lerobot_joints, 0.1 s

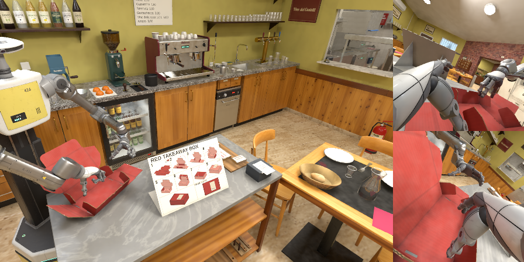R joints 89 42 -125 87 -5 22 80, 604 -49 904, 0 2 -100, 0 100 2, 98, tips 9 -8 134, 25 109 136, 7 105 136, -11 43 71. L joints 2 40 -15 107 119 -27 -20, 558 180 916, 14 -94 -31, -91 0 -41, 104, tips 6 39 115, 25 -142 112, 6 -143 113, -12 -143 108. Torso joints 793. Base. Camera 1434 -615 1723, -36 79 -49, 90 43 3
{"right_j1.pos": 88.7, "right_j2.pos": 41.6, "right_j3.pos": -124.9, "right_j4.pos": 86.6, "right_j5.pos": -4.8, "right_j6.pos": 22.5, "right_j7.pos": 79.7, "right_grip.pos": 95, "right_thumb_x.pos": 9.1, "right_thumb_y.pos": -7.6, "right_thumb_z.pos": 133.8, "right_index_x.pos": 24.6, "right_index_y.pos": 108.6, "right_index_z.pos": 136.0, "right_middle_x.pos": 6.6, "right_middle_y.pos": 105.1, "right_middle_z.pos": 135.6, "right_ring_x.pos": -10.7, "right_ring_y.pos": 43.2, "right_ring_z.pos": 71.2, "left_j1.pos": 1.5, "left_j2.pos": 39.6, "left_j3.pos": -14.8, "left_j4.pos": 106.7, "left_j5.pos": 118.6, "left_j6.pos": -26.9, "left_j7.pos": -19.6, "left_grip.pos": 100, "left_thumb_x.pos": 5.7, "left_thumb_y.pos": 38.9, "left_thumb_z.pos": 115.2, "left_index_x.pos": 24.5, "left_index_y.pos": -142.5, "left_index_z.pos": 111.7, "left_middle_x.pos": 6.2, "left_middle_y.pos": -143.0, "left_middle_z.pos": 112.8, "left_ring_x.pos": -11.7, "left_ring_y.pos": -142.9, "left_ring_z.pos": 108.4, "t1.pos": 793.4, "forward.pos": 0.0, "left.pos": 0.0, "turn_left.pos": 0.0}

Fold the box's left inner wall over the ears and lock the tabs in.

{"right_j1.pos": 88.7, "right_j2.pos": 41.6, "right_j3.pos": -124.9, "right_j4.pos": 86.6, "right_j5.pos": -4.8, "right_j6.pos": 22.5, "right_j7.pos": 79.6, "right_grip.pos": 100, "right_thumb_x.pos": 8.5, "right_thumb_y.pos": -10.6, "right_thumb_z.pos": 132.5, "right_index_x.pos": 26.0, "right_index_y.pos": 112.2, "right_index_z.pos": 134.7, "right_middle_x.pos": 7.1, "right_middle_y.pos": 112.2, "right_middle_z.pos": 135.3, "right_ring_x.pos": -10.6, "right_ring_y.pos": 43.7, "right_ring_z.pos": 71.7, "left_j1.pos": 1.5, "left_j2.pos": 39.6, "left_j3.pos": -14.8, "left_j4.pos": 106.7, "left_j5.pos": 118.7, "left_j6.pos": -26.9, "left_j7.pos": -19.6, "left_grip.pos": 100, "left_thumb_x.pos": 5.7, "left_thumb_y.pos": 39.0, "left_thumb_z.pos": 115.1, "left_index_x.pos": 24.8, "left_index_y.pos": -142.1, "left_index_z.pos": 112.5, "left_middle_x.pos": 6.1, "left_middle_y.pos": -143.2, "left_middle_z.pos": 112.7, "left_ring_x.pos": -11.6, "left_ring_y.pos": -143.0, "left_ring_z.pos": 108.2, "t1.pos": 793.4, "forward.pos": 0.0, "left.pos": 0.0, "turn_left.pos": 0.0}
